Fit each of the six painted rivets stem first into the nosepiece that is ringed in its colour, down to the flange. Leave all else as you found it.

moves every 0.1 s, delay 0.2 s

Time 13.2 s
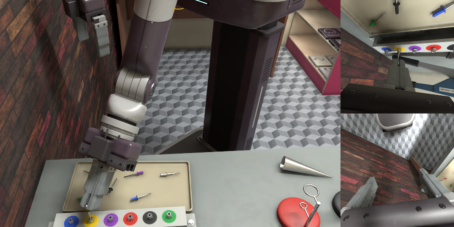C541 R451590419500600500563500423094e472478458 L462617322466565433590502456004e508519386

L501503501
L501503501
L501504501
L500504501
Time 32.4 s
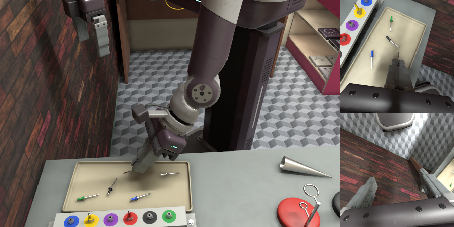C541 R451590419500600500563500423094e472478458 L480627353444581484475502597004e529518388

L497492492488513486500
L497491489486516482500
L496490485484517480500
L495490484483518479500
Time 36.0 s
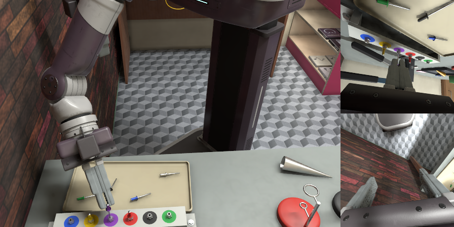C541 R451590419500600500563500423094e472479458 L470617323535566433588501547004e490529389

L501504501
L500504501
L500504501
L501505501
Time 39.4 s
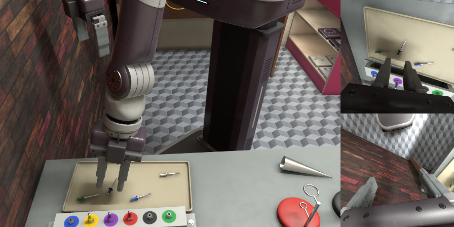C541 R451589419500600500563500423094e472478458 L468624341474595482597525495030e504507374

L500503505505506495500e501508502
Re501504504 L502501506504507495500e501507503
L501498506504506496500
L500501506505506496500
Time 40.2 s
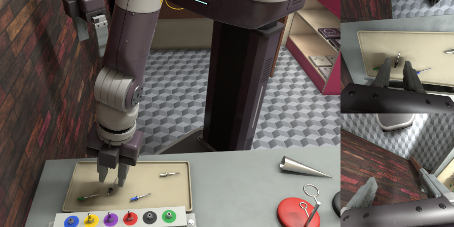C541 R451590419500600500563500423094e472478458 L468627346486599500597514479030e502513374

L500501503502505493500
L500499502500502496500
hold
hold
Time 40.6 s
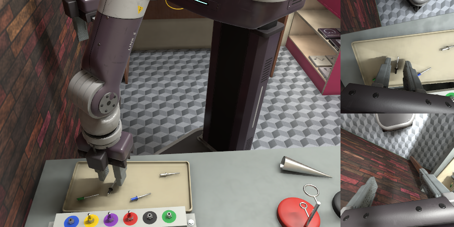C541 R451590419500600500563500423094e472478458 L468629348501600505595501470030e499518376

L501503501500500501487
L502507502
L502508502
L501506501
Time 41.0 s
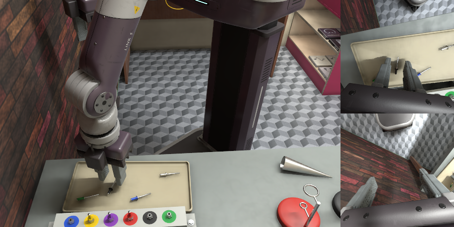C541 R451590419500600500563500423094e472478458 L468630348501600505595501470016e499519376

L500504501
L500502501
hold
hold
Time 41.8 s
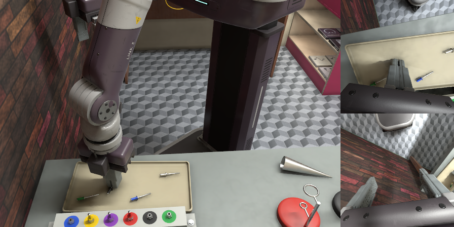C541 R451590419500600500563500423094e472478458 L469633348501600505596501471002e499521375

hold
L500498501
L500496501
L500495501
L501496501
L501497501
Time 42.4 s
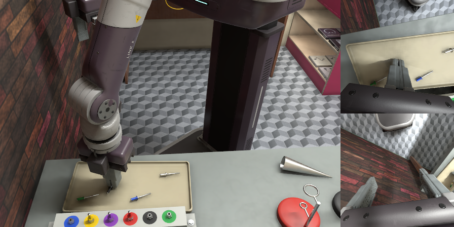C541 R451590419500600500563500423094e472478458 L468632348501600505596501471002e499520375

hold
hold
hold
L500499501500495500500
L500498501500489500500
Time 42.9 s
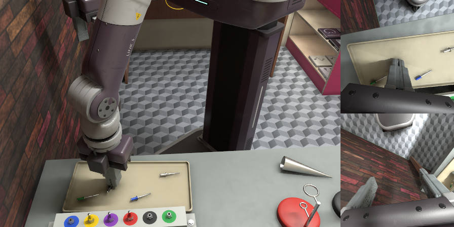C541 R451590419500600500563500423094e472478458 L469631348501600505596501472002e499520375

L500497500499483499500
L500497500499477499500
L499497500499472499500
L499497499499468499500
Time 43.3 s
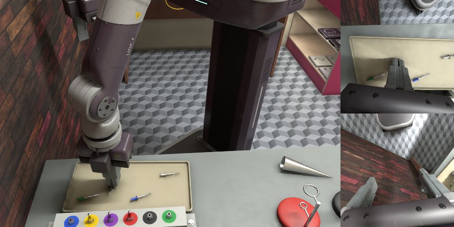C541 R451590419500600500563500423094e472478458 L468631348501600505600500495002e499519375

L498497499499467499500
L498498499499466500500
L499498499499466500500
L499499500499467500500
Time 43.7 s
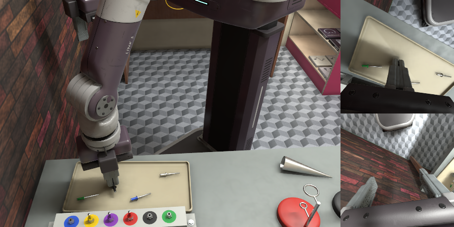C541 R451590419500600500563500423094e472478458 L468630347499600504590499544002e499519376

L499500500499467500500
L499500500499466500500
L499500499499466501500
L499500499499466501500
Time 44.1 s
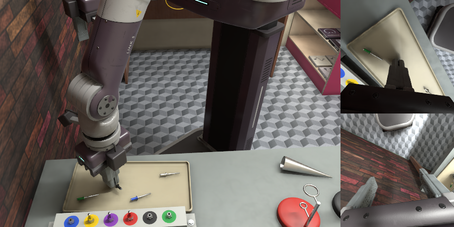C541 R451590419500600500563500423094e472478458 L467630346497600502551500586002e499519376

L499501499500466501500
L499502500500467501500
L499503500499472501500
L500502501499478501500
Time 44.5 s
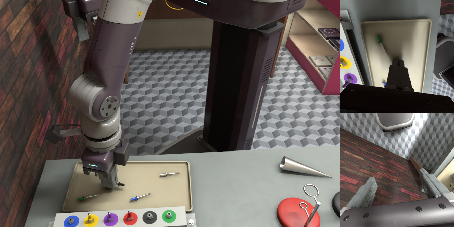C541 R451590419500600500563500423094e472478458 L466632346495600500504500600002e499519375

L500501501500485501500
L500500501500491500500
L500500501500496500500
hold
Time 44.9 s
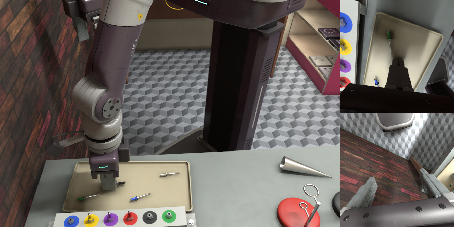C541 R451590419500600500563500423094e472478458 L466632346495600499484500599002e499519375

hold
L501498501500500500514
hold
hold
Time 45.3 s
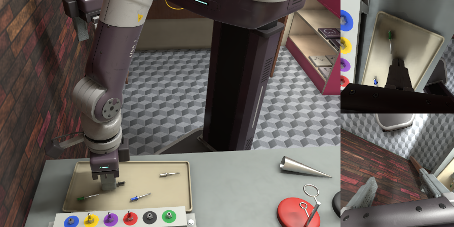C541 R451590419500600500563500423094e472478458 L466632346494600499483500599003e499519375

hold
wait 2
L501493501500500501500
L501488501501500504514
L502488502501501510500
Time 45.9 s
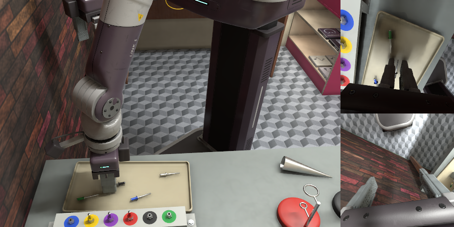C541 R451590419500600500563500423094e472478458 L466632346494600499483500599016e499518375

L504490502501501517500
L506492501499500518500
L508494499498500516500
L508495500498501514500
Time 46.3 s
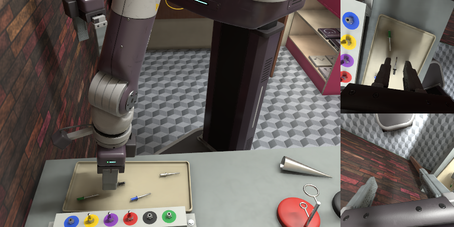C541 R451590419500600500563500423094e472478458 L467628346476597500484496599030e505511372

L507496502497501515500
L505498502496499516500
L504500500495498517500
L502501500495498513500
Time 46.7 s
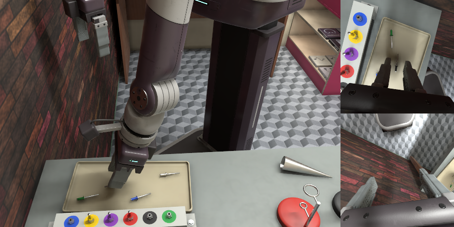C541 R451590419500600500563500423094e472478458 L470626346452588496485497599030e513511370

L501501500496498508500
Re500500499 Le508507507
hold
hold
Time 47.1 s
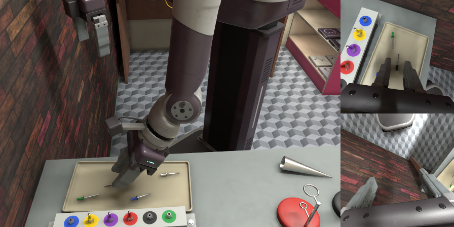C541 R451590418500600500563500423094e472478458 L471627345441580490483500599030e517515370

hold
L501503502500501500489
L501506503
L501507503
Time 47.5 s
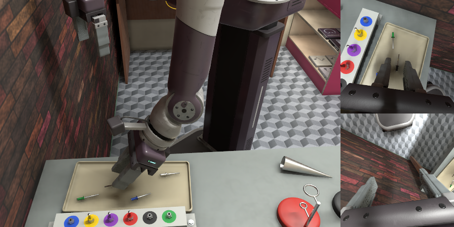C541 R451590419500600500563500423094e472478458 L471627345441580490483500599030e518516371

L501505503
L501503502499501500500
L500502501
L500501501500500500500
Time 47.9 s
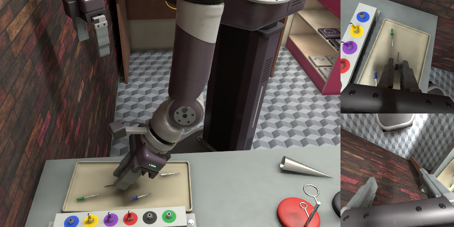C541 R451590419500600500563500423094e472478458 L471630346441580490484500599019e518518371

hold
hold
L500499501500500500481
hold
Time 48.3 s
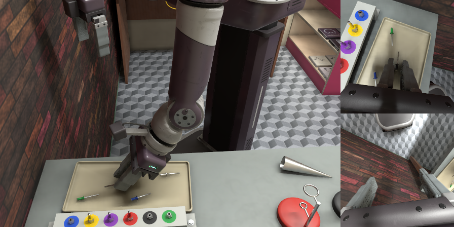C541 R451590419500600500563500423094e472478458 L471631346441580490484500599019e518519370

hold
hold
L500498501
L500495501
L500493501
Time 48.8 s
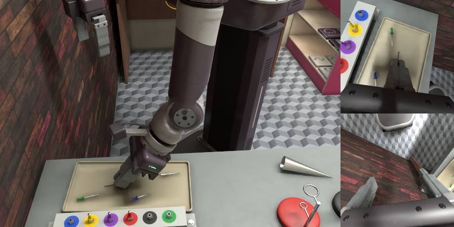C541 R451590419500600500563500423094e472478458 L471631346441580491484500599004e518519370

L500492501
L500491501
L501493501
hold
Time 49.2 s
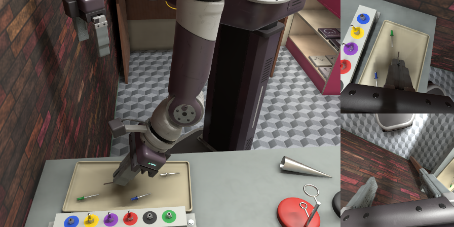C541 R451590419500600500563500423094e472478458 L471627346441580490484500599004e518516371

L500499501
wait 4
L500499502
hold
hold
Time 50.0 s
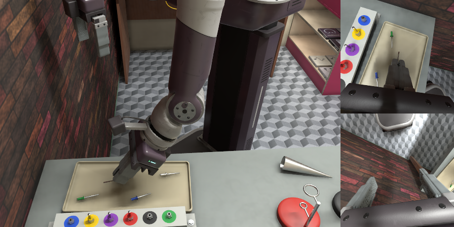C541 R451590419500600500563500423094e472478458 L471627346441580491484500599004e518516371

hold
L502497500497502497504
L503496498494506494500
L504494496491509490500
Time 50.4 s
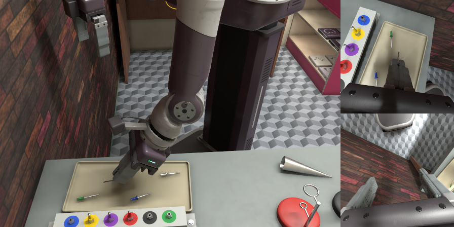C541 R451590419500600500563500423094e472478458 L472627346443582490487504599004e518515372

L506492494488512486500
L508490491486514483500
L510489489484516480500
L511489488484517478500
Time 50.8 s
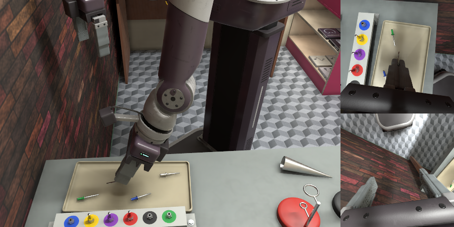C541 R451590419500600500563500423094e472478458 L474624343456589484505520598004e516510375

L512489487484516478500
L512489486485516478500
L512488486485516477500
L512489486486515476500
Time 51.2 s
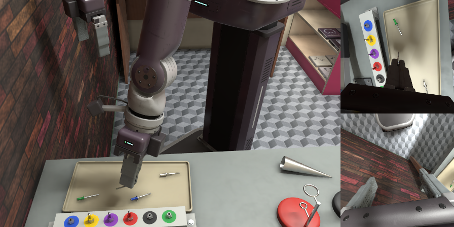C541 R451590419500600500563500423094e472478458 L479620337480594470537535586004e512505380

L511490486486514475500
L512492487487514474500
L511492487487514474500
L511493488488513473500
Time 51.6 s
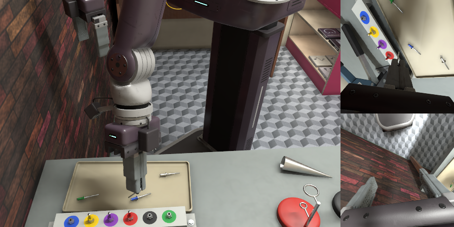C541 R451590419500600500563500423094e472478458 L484615330509587451570529565004e505505382

L510494490489511473500
L507496492491509476500
L505498494492507481500
L504499497495505487500
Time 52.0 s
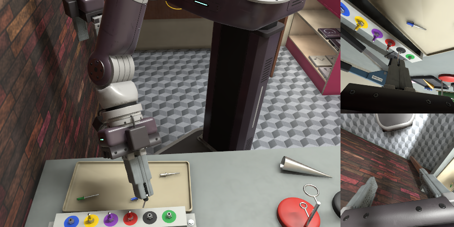C541 R451590419500600500563500423094e472478458 L488614325530572437586508550004e498512384

L502499499497503492500
hold
L501499501
hold
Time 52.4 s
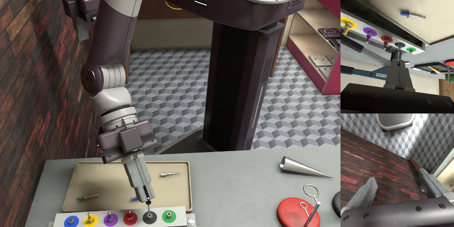C541 R451590419500600500563500423094e472478458 L488614324534566433588502547004e496516385

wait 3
L501500501
L501502501
L500503502
L500503501
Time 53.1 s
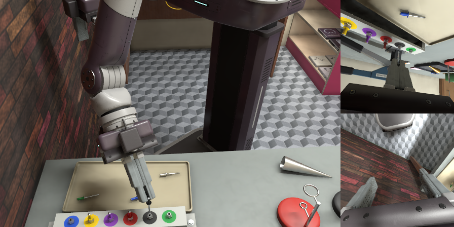C541 R451590419500600500563500423094e472478458 L488615325534566433588501547004e496517385

L500502501
L500501501
hold
L501500501
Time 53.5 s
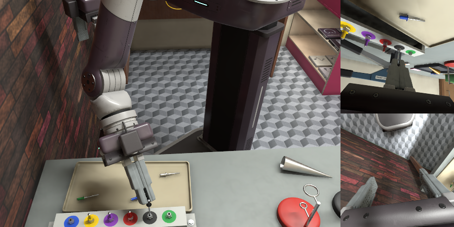C541 R451590419500600500563500423094e472478458 L488616325534566433588501547004e496518385

L501501501
L501501501
L500501501
L500502501
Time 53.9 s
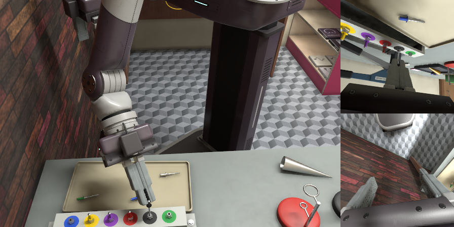C541 R451590419500600500563500423094e472478458 L488616325534566433588502547004e496519385

L501502501
L501503501
L501504501
L500504501
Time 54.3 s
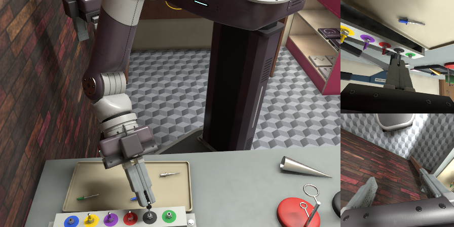C541 R451590419500600500563500423094e472478458 L488618325534566433588502547004e495520385

L500504501
L501504501
L501505501
L501505501
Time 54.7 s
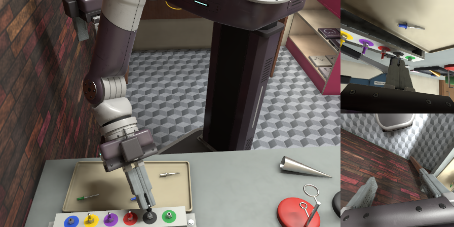C541 R451590419500600500563500423094e472478458 L488620325534566433588502547004e495522385

L501505501
L501504501
L500504501
L500503501
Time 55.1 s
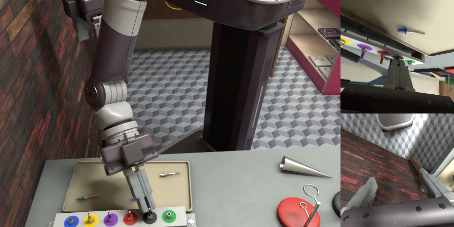C541 R451590419500600500563500423094e472478458 L488623324534566433588502547004e495524384

L501501501
hold
hold
L501500501500500500516
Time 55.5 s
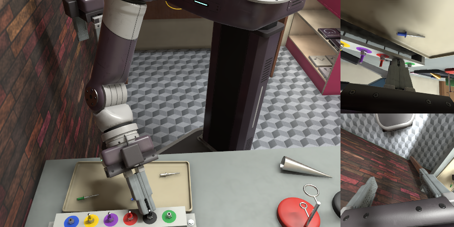C541 R451590419500600500563500423094e472478458 L488624324534566433588502547004e495525384

hold
L500499501
hold
hold
hold
